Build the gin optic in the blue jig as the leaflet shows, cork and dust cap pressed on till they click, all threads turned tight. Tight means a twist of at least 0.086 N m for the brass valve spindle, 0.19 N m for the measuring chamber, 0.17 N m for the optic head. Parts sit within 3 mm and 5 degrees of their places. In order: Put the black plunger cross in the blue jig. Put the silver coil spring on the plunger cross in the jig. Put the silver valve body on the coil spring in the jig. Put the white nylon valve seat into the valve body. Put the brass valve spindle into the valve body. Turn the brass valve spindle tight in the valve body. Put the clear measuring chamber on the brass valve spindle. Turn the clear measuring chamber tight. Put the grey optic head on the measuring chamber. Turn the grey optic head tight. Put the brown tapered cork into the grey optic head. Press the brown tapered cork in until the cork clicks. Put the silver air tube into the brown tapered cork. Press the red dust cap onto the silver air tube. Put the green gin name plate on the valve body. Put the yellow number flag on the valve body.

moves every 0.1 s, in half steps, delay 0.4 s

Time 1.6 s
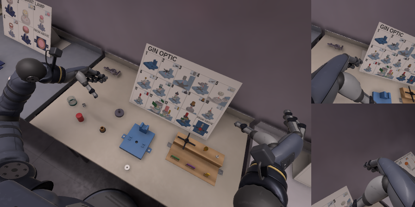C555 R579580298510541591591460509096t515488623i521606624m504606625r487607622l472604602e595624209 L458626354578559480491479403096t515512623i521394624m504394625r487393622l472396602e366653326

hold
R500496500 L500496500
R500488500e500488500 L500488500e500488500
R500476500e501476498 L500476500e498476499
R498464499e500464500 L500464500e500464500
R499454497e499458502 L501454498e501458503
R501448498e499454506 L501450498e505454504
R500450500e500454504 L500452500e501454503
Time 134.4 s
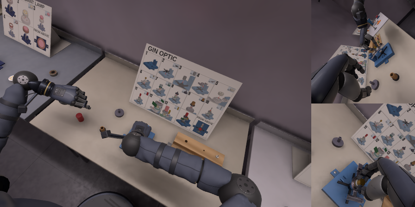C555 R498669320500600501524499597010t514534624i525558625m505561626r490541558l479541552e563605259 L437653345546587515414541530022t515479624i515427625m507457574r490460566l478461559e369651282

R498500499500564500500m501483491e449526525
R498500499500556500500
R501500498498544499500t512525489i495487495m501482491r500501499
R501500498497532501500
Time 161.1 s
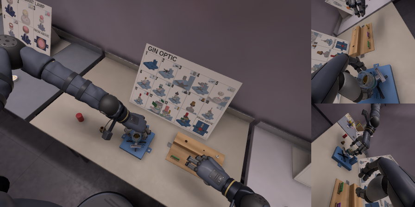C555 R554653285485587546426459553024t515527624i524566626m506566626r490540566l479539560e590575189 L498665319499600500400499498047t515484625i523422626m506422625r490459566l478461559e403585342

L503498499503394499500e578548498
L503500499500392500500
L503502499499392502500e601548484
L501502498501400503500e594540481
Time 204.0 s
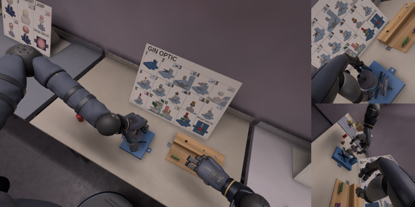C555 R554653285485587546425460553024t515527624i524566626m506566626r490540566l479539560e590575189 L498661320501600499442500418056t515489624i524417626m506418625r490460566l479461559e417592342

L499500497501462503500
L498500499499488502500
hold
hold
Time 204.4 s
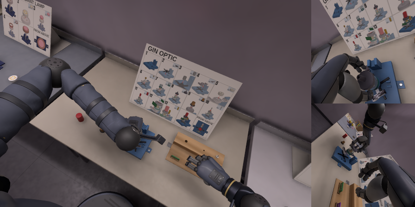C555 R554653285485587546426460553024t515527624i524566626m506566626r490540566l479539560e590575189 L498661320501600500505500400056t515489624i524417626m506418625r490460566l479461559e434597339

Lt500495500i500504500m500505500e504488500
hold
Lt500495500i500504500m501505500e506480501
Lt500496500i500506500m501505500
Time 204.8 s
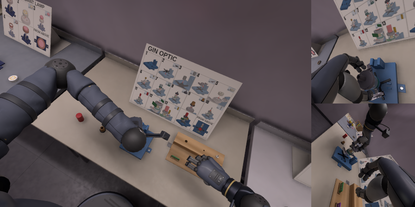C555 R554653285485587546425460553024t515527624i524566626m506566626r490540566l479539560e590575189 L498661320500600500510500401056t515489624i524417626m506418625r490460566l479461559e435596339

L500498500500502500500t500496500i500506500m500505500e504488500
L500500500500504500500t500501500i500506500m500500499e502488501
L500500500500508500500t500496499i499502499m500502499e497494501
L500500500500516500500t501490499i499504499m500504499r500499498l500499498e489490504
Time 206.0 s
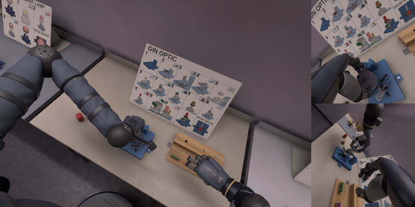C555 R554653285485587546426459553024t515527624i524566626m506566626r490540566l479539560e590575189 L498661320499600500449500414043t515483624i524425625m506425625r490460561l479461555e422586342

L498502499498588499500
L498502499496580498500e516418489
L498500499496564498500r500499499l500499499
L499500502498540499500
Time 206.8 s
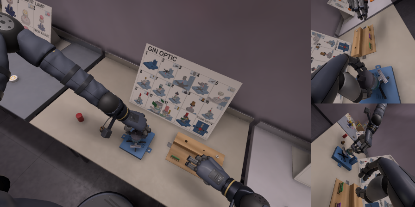C555 R554653285485587546426460553024t515527624i524566626m506566626r490540566l479539560e590575189 L498661320500600500401500514043t515483624i524425625m506425625r490459557l478459552e415561339

L497500501500518500500
L497500501500518500500e456560515
L500500500500518500500
L500500500500518500500
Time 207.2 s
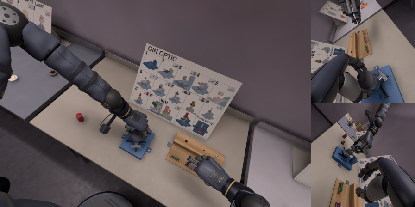C555 R554653285485587546426459553024t515527624i524566626m506566626r490540566l479539560e590575189 L498661320500600500403500526043t515483624i524425625m506425625r490458556l478458551e416561339

L500500500500518500500e482540505
L500500500500524500500e482554505
L499500502500550500500
L499500502500572500500
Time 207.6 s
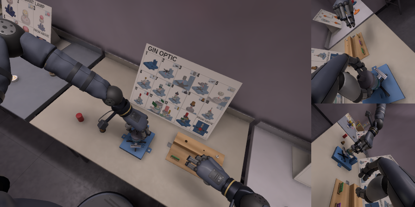C555 R554653285485587546425460553024t515527624i524566626m506566626r490540566l479539560e590575189 L498661320500600500408500538043t515483624i524425625m506425625r490458556l478458551e409572341

L500500500500588500500
L502502501500594500500
L502502501500590500500
L500500500502582501500e577506495
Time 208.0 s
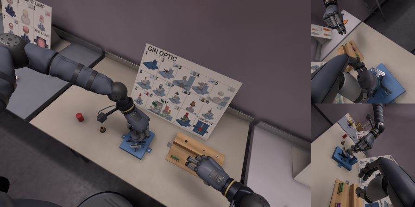C555 R554653285486587546425460553024t515527624i524566626m506566626r490540566l479539560e590575189 L498661320500600500426500567043t515483624i524425625m506425625r490458556l478458551e408585342

L500500500502564501500
L500500500501544503500
L499500502501524503500
hold
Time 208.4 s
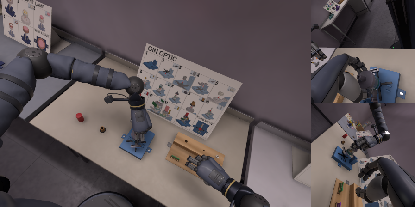C555 R554653285486587546426460553024t515527624i524566626m506566626r490540566l479539560e590575189 L498661320501600499482501598043t515483624i524425625m506425625r490458556l478458551e422591342

hold
Lt499488498i499506499m500506498r500499500
L500500500500498500500t500495500i500502500m500502500
L500500500500496500500t500501500i500499500m500499500r500501500
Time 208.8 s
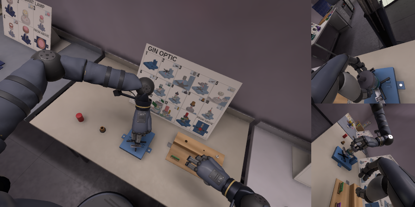C555 R554653285485587546426459553024t515527624i524566626m506566626r490540566l479539560e590575189 L498661320500600500503500600043t515483624i524425625m506425625r490458556l478458551e428591341

L500500500500492500500t500502500i500498500m500498500r500501500
L498500499501476498500t500503500i500497500m500497500
L498500499501452498500t500504500i500496500m500496500
L497500501500426500500t500504500i500495500m500495500r500502502l500501501e433486507
L497500501500406500500r500501506l501502505
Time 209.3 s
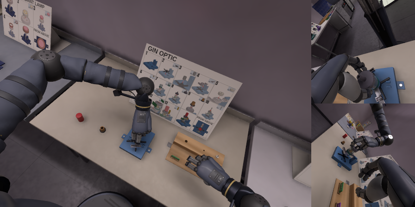C555 R554653285485587546426459553024t515527624i524566626m506566626r490540566l479539560e590575189 L498661320499600500501500600045t515484624i524424626m506424625r490458556l478458551e427591341

L498498499500402500500t500501500l500502504
L499498497500406500500r500500504l501501506e442460498
L501498498501422498500r500500502e466440498
L501498498501440498500r500500502l501501504
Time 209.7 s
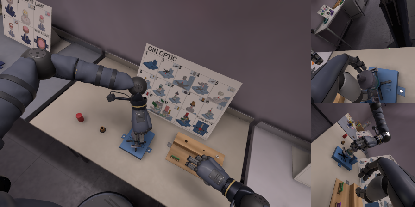C555 R554653285485587546426460553024t515527624i524566626m506566626r490540566l479539560e590575189 L498661320499600500460500592054t515488624i524419625m506419625r490459557l478459551e415589343

L501500498500454500500r500500502l500500502e509442495
L498502499500458500500r500500502
L497500501500458500500r500500502l500500501e511460494
L499498497498456499500e494496499
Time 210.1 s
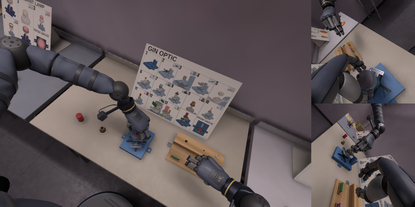C555 R554653285485587546425460553024t515527624i524566626m506566626r490540566l479539560e590574189 L498661320500600500413499550056t515489624i524418625m506418625r490460563l479460558e407579342

L499500497500454500500
L500500500500452500500
L501500503500450500500
L501500503500444500500
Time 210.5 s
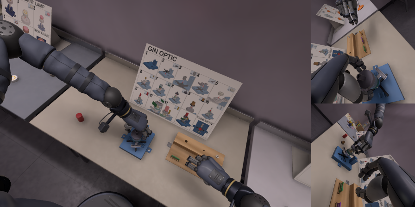C555 R554653285485587546426459553024t515527624i524566626m506566626r490540566l479539560e590575189 L498661320499600500402499521056t515489624i524418625m506418625r490460565l478461560e408571341

Re500498500 L502500501502424501500e512552503
L501500498502404501500
L503498499501394498500e572544501
L503500499501392498500
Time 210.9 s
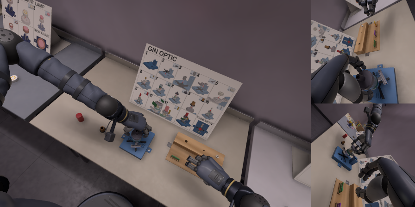C555 R554653285485587546425460553024t515527624i524566626m506566626r490540566l479539560e590575189 L498661320499600499401499485056t515489624i524418625m506418625r490460566l478461560e404582342

L503500499502392501500e603538491
L501500498501396503500
L501500498501410503500e584526483
L499502497501430503500e567500486
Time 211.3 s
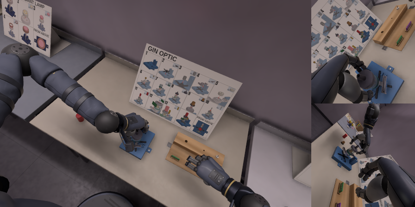C555 R554653285486587546425460553024t515527624i524566626m506566626r490540566l479539560e590575189 L498661320501600499434500425056t515489624i524418625m506418625r490460566l478461560e417592342

L498502499501462503500
hold
L500500500499498502500
hold
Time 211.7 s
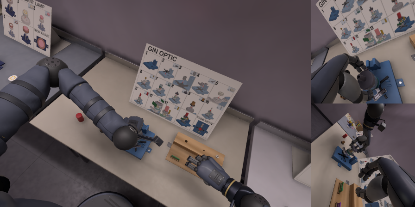C555 R554653285485587546426460553024t515527624i524566626m506566626r490540566l479539560e590575189 L498661320501600500499500400056t515489624i524418625m506418625r490460566l478461560e434597339

hold
Lt500495500i500505500m500505500e504490500
Le504484502
Lt500495500i500505500m500505500e506480501
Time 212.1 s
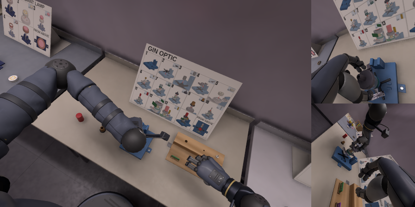C555 R554653285485587546425460553024t515527624i524566626m506566626r490540566l479539560e590575189 L498661320500600500510500401056t515489624i524418625m506418625r490460566l478461560e436597339

L498500499500502500500t500496500i500505500m500505500
Lt500496500i499505500m500505500
L498500499500502500500t500501500i499501500m500501500e499490502
L500500500500508500500t500493499i499502499m500502499r500500499l501500499
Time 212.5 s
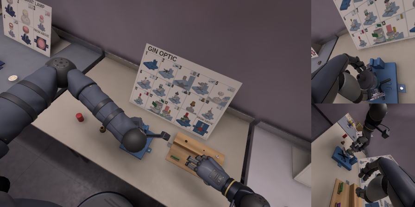C555 R554653285485587546426459553024t515527624i524566626m506566626r490540566l479539560e590575189 L498661320500600500510500401048t515485624i524422625m506422625r490460566l478461560e437594339

L500500500500518500500t501485498i499505499m500505499r500500497l501500497
L498500499500540500500t501480497i499508499m500507498
L497500501498564499500t501482497i500509499m500508498r500500497l501500497
L499500502498586499500t500482496i500511498m500510497r500500497l501500497
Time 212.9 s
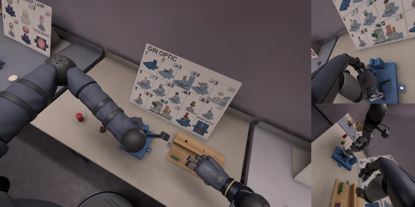C555 R554653285485587546426460553024t515527624i524566626m506566626r490540566l479539560e590575189 L498661320500600500508500400046t515485625i524424626m506424625r490460566l478461560e437592339

L499502502500600500500
L497502501500606500500r500500497l500500498
L498500499498606499500i499509499m500509498r500499497l500500498e410466501
L498502499498606499500e434452497
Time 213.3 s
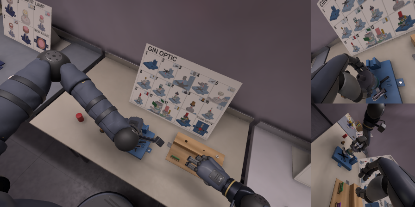C555 R554653285485587546426459553024t515527624i524566626m506566626r490540566l479539560e590575189 L498661320500600500473500404043t516482625i524425625m506424625r490460562l479461557e426588342

L497502501498600499500r500499498l500499498
L499500502498570499500
L499500502498538499500
L499502502500522500500r500499499l500499499
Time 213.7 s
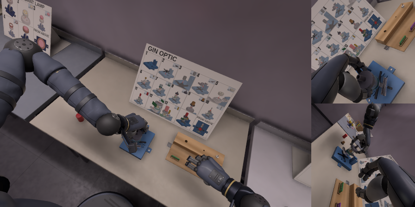C555 R554653285485587546426460553024t515527624i524566626m506566626r490540566l479539560e590575189 L498661320499600500413499450042t515483624i525425625m506425625r490460559l479461554e409580342

L499500502500518500500
L500502500500516500500
L500502500500518500500r499499499l500499499
L499502502499518502500
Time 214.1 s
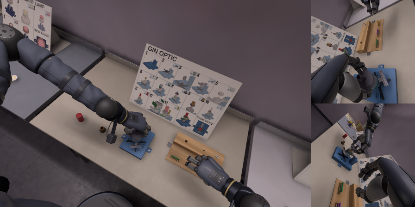C555 R554653285485587546426459553024t515527624i524566626m506566626r490540566l479539560e590574189 L498661320500600500400500493042t515482624i525425625m507425625r490459557l479460552e408572341

L500502500499518502500e538450489
L500502500499518502500
L499500502500516500500e545450483
L500502504502516501500e516484494
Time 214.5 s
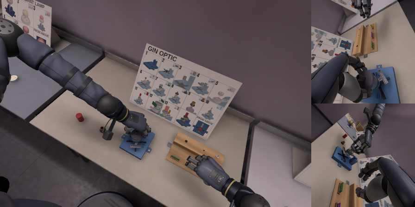C555 R554653285485587546425460553024t515527624i524566626m506566626r490540566l479539560e590574189 L498661320500600500400500507042t515482624i525425625m507425625r490458556l478459551e411566341

L501502503502520501500
L500502500500532500500
L498502499497542501500e434614525
L497502503497546501500e456606515
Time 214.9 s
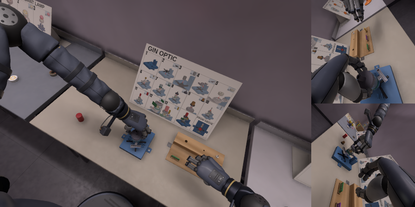C555 R554653285485587546426459553024t515527624i524566626m506566626r490540566l479539560e590575189 L498661320500600500402500519042t515482624i525425625m507425625r490458556l478458551e418558338

L499502502500546500500e477586507
L500502500502560501500e501578503
L499502502502584501500
L499502502500596500500
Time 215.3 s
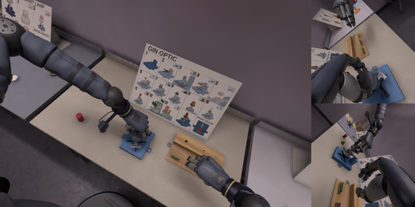C555 R554653285486587546425460553024t515527624i524566626m506566626r490540566l479539560e590575189 L498661320500600500409500542042t515483624i525426625m507425625r490457556l478458551e408577342

L501502503498592499500
L500502500500578500500e570512496
L498502499502562501500
L498502499502548501500t495481497m500506499r500499500
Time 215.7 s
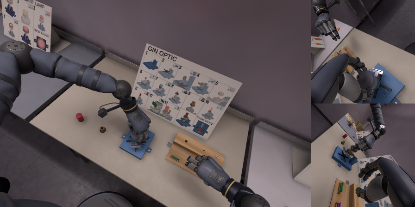C555 R554653285485587546426459553024t515527624i524566626m506566626r490540566l479539560e590575189 L498661320500600500441500581043t516483624i524425626m506425625r490458556l478458551e413590342

L497504501501534503500
L497504501501522503500t493482496
hold
Lt491482496i500511498
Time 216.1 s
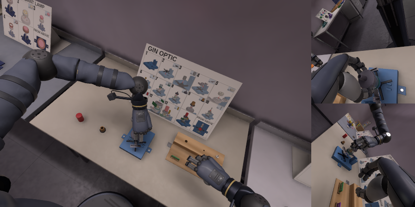C555 R554653285485587546426459553024t515527624i524566626m506566626r490540566l479539560e590575189 L498661320501600499489501599042t520483624i524425626m506427625r490457556l478458551e425593342

hold
Lt490482496
L500500500500500500500
hold
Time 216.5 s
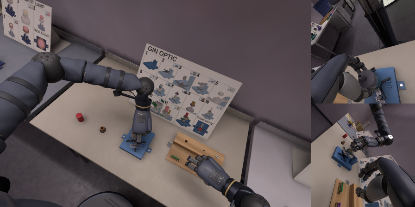C555 R554653285485587546426459553024t515527624i524566626m506566626r490540566l479539560e590575189 L498661320500600499501501600041t519482624i524424626m505427625r490457556l478458551e427593341

hold
L498500499
Lt495489498i500507499m501503499
Lt499498500i500501500m500501500
Lt500501500i500499500m500499500
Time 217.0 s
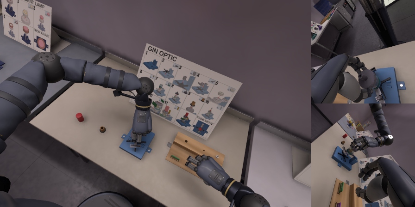C555 R554653285485587546425460553024t515527624i524566626m506566626r490540566l479539560e590575189 L498661320500600499500501600041t517482624i524424626m505427625r490457556l478458551e427593341

Lt500502500i500497500m500497500
Lt500503500i500496500m500496500
Lt500505500i500494500m500493500r500501501l500501501
Lt499505500i500496500m501492500r500500503
Lt499503500i500499500m501495500r500501505l501502505
Lr500503505l501501503
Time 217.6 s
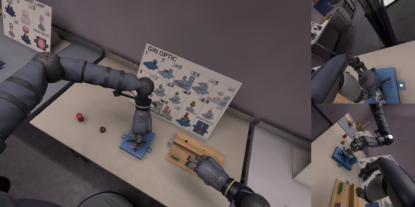C555 R554653285485587546426460553024t515527624i524566626m506566626r490540566l479539560e590575189 L498661320500600499501501600047t517485624i524421626m505424625r490457556l478458551e427593341

Lt499500500r500502506l501501506
hold
Lr500500502l500501504
Lr500500502l500500502
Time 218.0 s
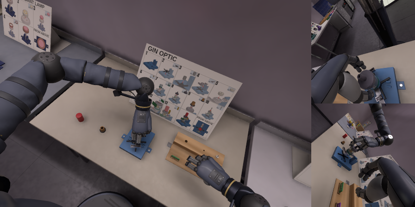C555 R554653285485587546426460553024t515527624i524566626m506566626r490540566l479539560e590575189 L498661320500600499501501600057t516489624i524418626m506417625r490458561l478460555e427593341

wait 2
L498484499500502500500
L497466501
L497448501502502501500
L498438499e497462503
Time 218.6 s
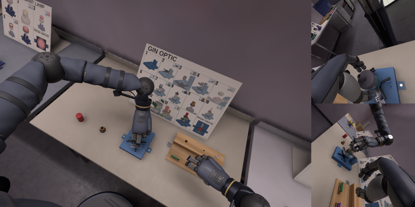C555 R554653285485587546426460553024t515527624i524566626m506566626r490540566l479539560e590575189 L498661320500600499501501600057t515489624i524418626m506417625r490460566l478461559e427593341

L500438500500500500500
L500450500
L500472500
L500490500
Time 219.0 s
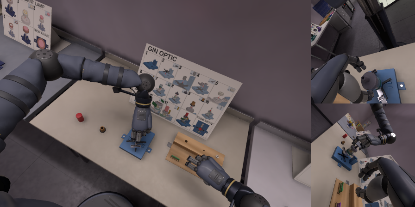C555 R554653285485587546426460553024t515527624i524566626m506566626r490540566l479539560e590575189 L498653320500600500503500600057t515489624i524418626m506417625r490460566l478461560e426588342

hold
hold
hold
Lt500502500i499496500m500505499
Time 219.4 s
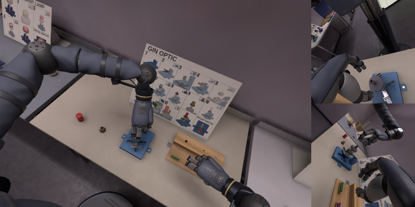C555 R554653285485587546425460553024t515527624i524566626m506566626r490540566l479539560e590575189 L498644320500600500503500600057t515489624i524418626m506417625r490460566l478461560e426584342

Lt499509501i496489501m499521489
Lt500517500i495481499m499534471
Lt500520498i494484498m500532456
Li494488497m501517462
Li496494498
hold
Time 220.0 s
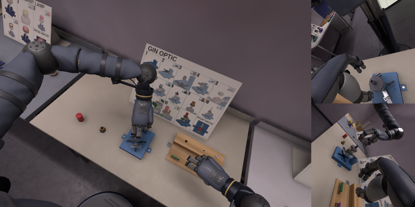C555 R554653285485587546426460553024t515527624i524566626m506566626r490540566l479539560e590575189 L498644320500600500503500600059t515495625i522410627m505431619r490460566l478461560e426584342

hold
hold
L490500502503494499500t500490502i500510502
L479500504505488498500t500482502i500519502
